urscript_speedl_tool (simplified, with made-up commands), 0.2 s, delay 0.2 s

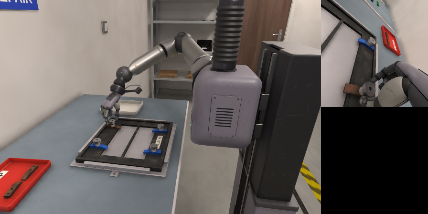R -203 413 816, 0 100 0, -61 0 -79, 20, tips 12 17 104, 12 63 106, 5 37 62, -9 34 55. Base. Camera 458, 0 40 92, 100 0 0

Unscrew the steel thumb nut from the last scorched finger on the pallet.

speedl(in_tool([0.000, 0.000, -0.002, 0.00, 0.01, -0.16]), a=5)
rq_move(221)
set_thumb([0.001, 0.008, 0.000])
set_index([0.000, -0.009, 0.002])
set_middle([0.000, 0.000, 0.000])
set_ring([0.000, 0.000, 0.000])
set_base([0.000, 0.000, 0.00])
